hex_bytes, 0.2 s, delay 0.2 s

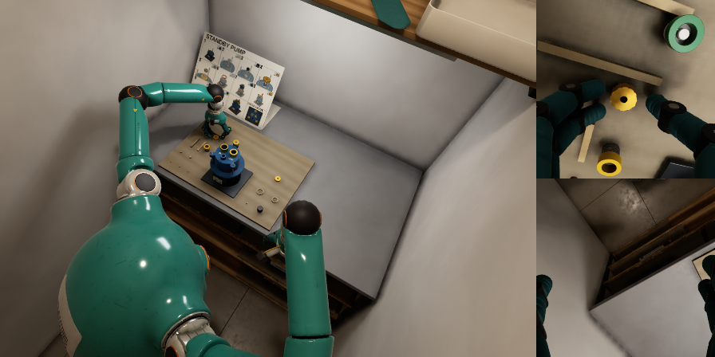R 123 787 296, 0 100 0, -49 0 87, 126, tips 0 -75 146, 12 74 147, -12 74 147. L -112 1107 987, 0 100 -1, 96 -1 -28, 35, tips 0 27 146, 12 -25 147, -12 -25 147. Base. Camera 1145, 9 82 57, 99 -11 0

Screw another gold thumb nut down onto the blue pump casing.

8008008008008008000008008008008008008008008008008087FC7FB800800800B92800800800800800800800800800800800800
